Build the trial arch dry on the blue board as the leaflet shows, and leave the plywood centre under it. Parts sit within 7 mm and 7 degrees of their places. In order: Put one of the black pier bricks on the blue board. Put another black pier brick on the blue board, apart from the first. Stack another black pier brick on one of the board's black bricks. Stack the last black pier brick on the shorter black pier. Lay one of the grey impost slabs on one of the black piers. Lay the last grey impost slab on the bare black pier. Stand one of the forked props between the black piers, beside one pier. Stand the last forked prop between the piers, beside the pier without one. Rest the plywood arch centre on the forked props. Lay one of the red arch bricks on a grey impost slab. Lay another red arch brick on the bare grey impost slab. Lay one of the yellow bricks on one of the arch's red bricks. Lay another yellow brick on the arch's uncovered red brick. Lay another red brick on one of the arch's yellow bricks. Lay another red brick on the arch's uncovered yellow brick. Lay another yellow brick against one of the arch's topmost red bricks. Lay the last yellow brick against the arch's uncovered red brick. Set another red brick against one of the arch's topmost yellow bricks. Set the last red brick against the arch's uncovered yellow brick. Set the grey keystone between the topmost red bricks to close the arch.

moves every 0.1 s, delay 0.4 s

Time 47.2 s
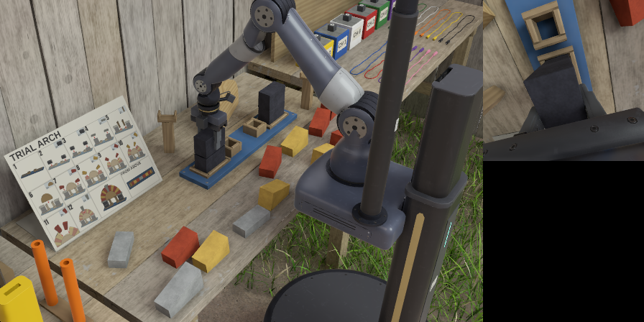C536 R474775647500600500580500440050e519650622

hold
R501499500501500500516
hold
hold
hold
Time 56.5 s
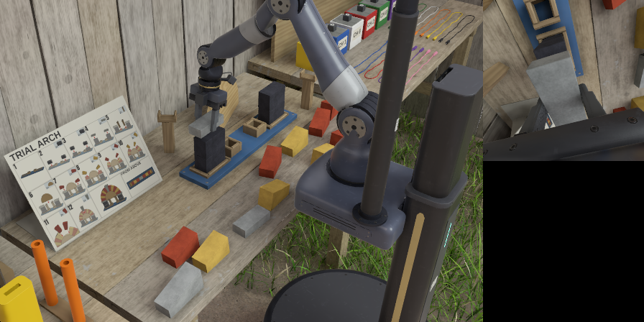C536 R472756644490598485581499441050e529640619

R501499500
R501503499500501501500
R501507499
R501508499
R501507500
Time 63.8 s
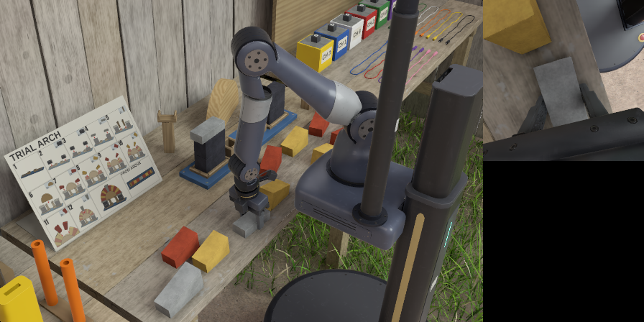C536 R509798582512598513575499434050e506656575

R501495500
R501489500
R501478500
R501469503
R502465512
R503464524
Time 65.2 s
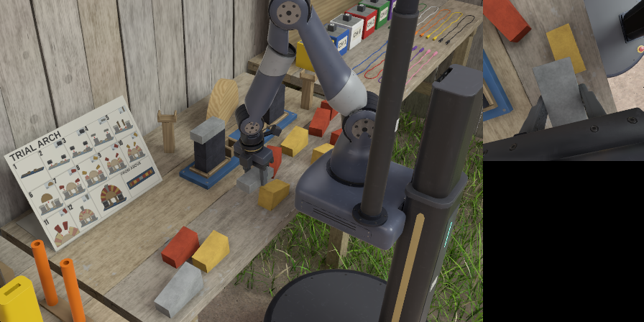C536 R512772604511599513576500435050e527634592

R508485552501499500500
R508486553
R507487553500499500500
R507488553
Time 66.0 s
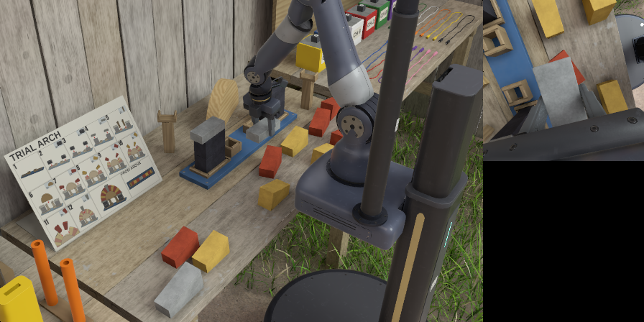C536 R518759648510599512578500437050e545629613

R508493555
R507494553
R508495553501499500500
R508495554
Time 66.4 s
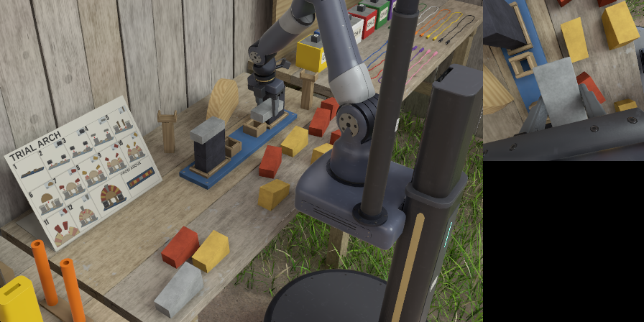C536 R521756668510599513578500438050e549631623

R508497552501499500500
R507499551
R507501546
R506503540
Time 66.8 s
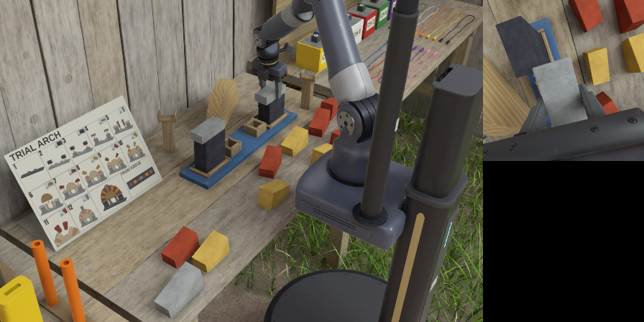C536 R525754695510599513580500440050e550636634

R504506527
R503507516
R501503507
hold
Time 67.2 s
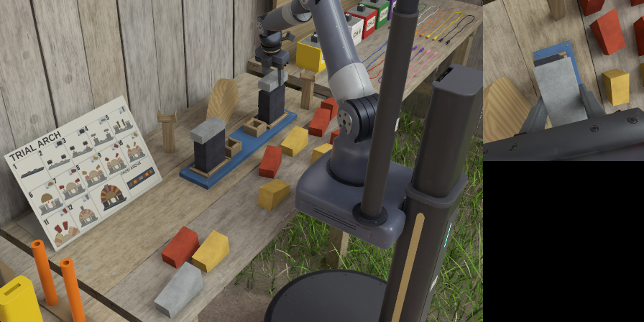C536 R528754717510599513580500440050e551645646

R500498499500499500500
hold
R501498499
hold
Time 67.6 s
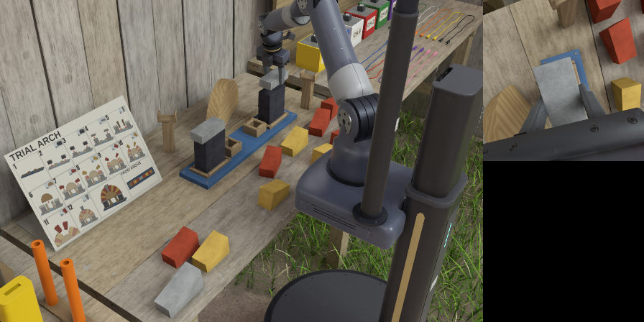C536 R529757724510599513580500440050e551651652

hold
R501497498
R501497497
hold
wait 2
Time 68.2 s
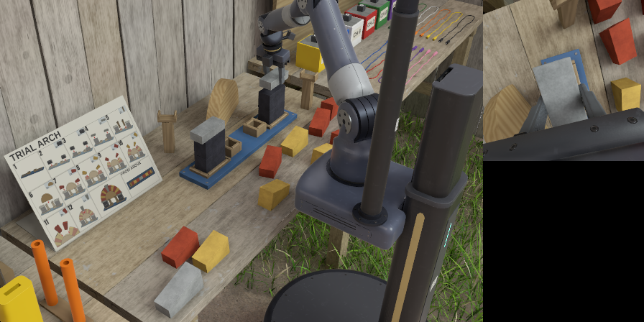C536 R529757723510599513581500441050e551651652

R500503499
R500507500500501500500
R500508500
R500506499
R501505498
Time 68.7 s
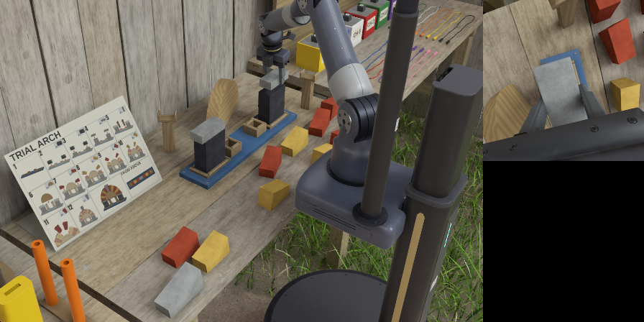C536 R529757723510599513581500441050e551651651

R501503499
hold
R500499499
hold
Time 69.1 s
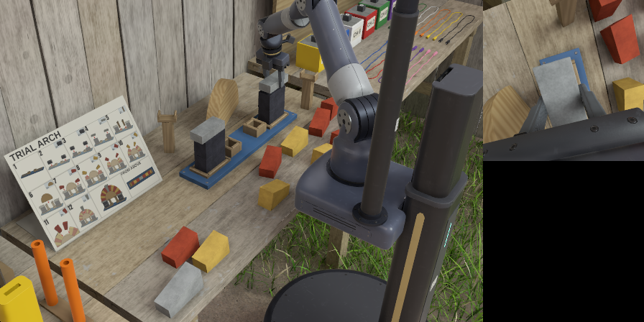C536 R529761723510599513580500440050e551653653

hold
R501500499500500500516
hold
hold
hold
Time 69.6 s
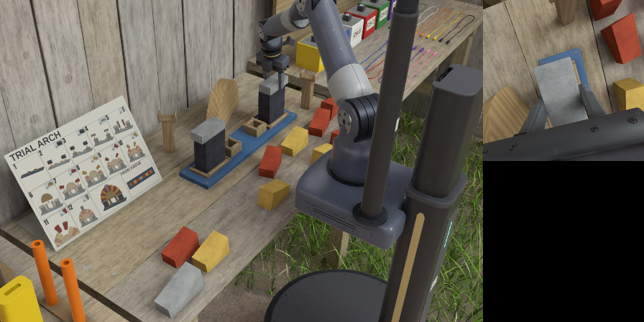C536 R529762723510599513580500440050e550654653

hold
hold
R500495499
R499489499
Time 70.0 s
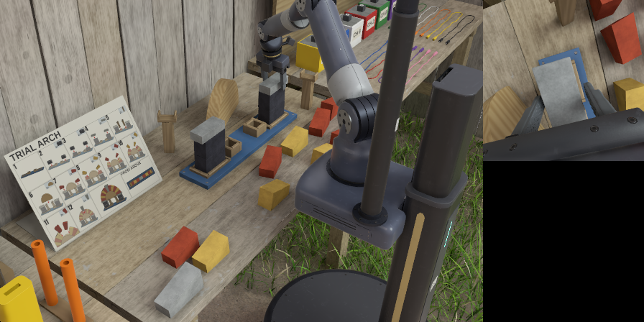C536 R529762723510599513580500440066e550654653

R499479498
R499473497
R503472500500499501500
R510475505499498501500
R522483515497498502500
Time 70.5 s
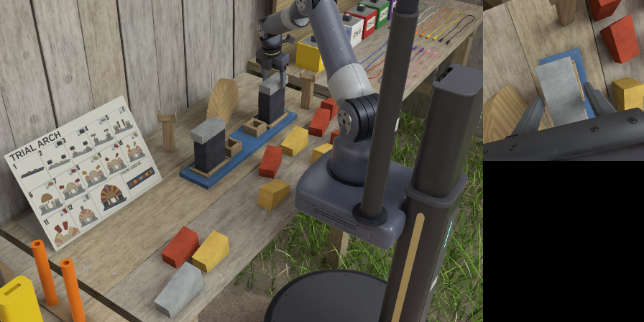C536 R528759723510599513580500440066e551653653

R531492523496497502515
R536501527495496503500
R538506529495495503500
R540511530495495503500
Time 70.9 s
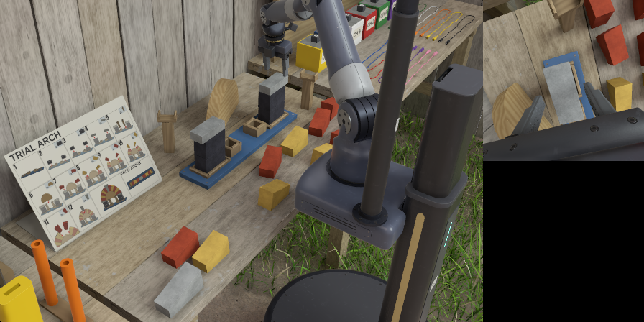C536 R531748724508599513581500442066e553648649

R538512528496495503500
R534513525496496503500
R527513520497497502500
R518513514498498501500
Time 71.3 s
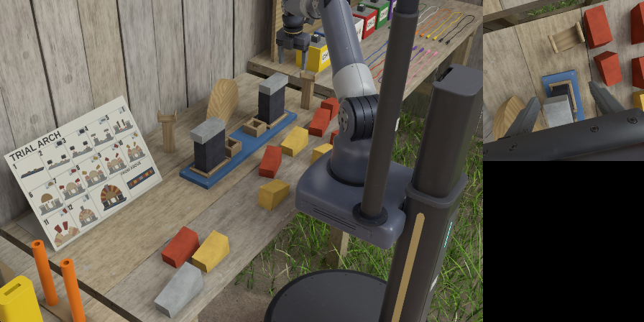C536 R547749737503600506585500447081e562654657

R510511508
R505507503
hold
hold
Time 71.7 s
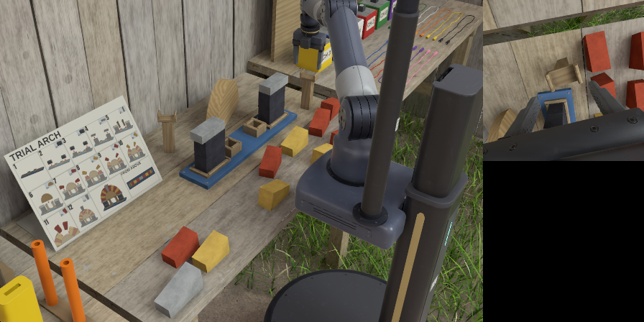C536 R560755748499600500588500452081e570668668

hold
hold
hold
R499499499
hold
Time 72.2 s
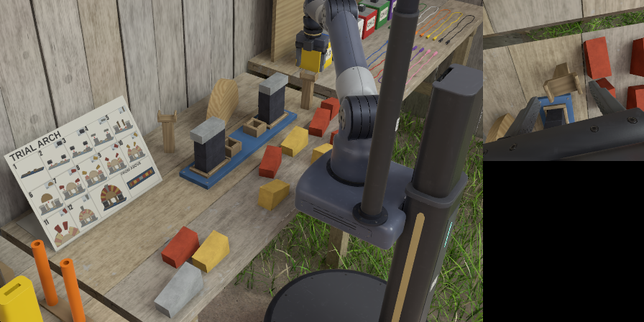C536 R562758749499600499588501452081e571672670

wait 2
R500507499500499500500
R500515499500498500500
R500522499
R500524499
R501523498
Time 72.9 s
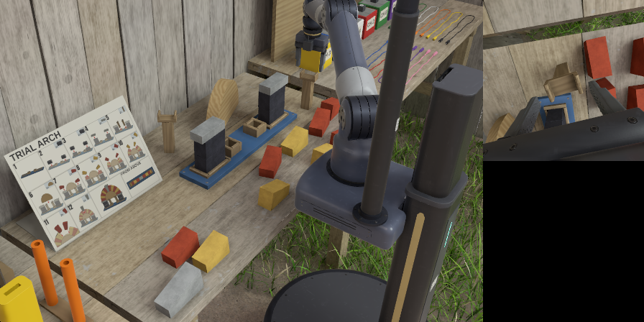C536 R562758749499600499588501452081e571672670

R501518499
R500510499
R500506499
hold
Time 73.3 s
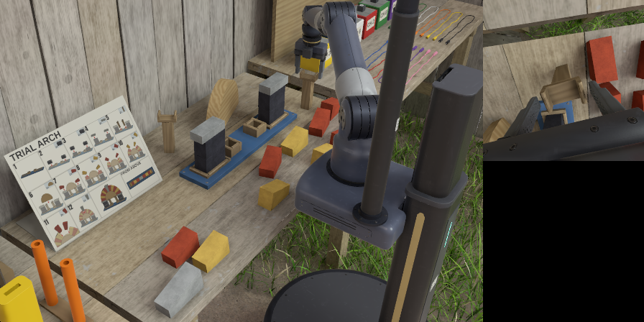C536 R562766749499600499589500454081e571676672

hold
R500499499500500500472
R500499499
hold
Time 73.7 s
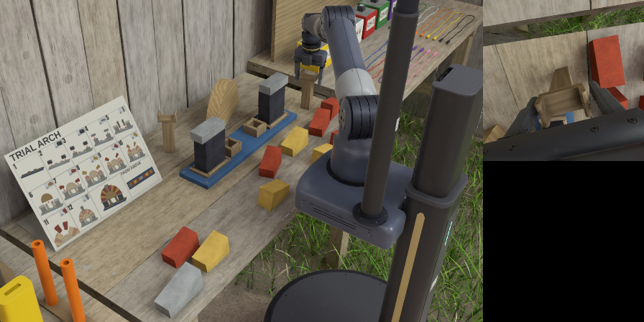C536 R562772749499600499589500454081e571679673

hold
hold
hold
hold
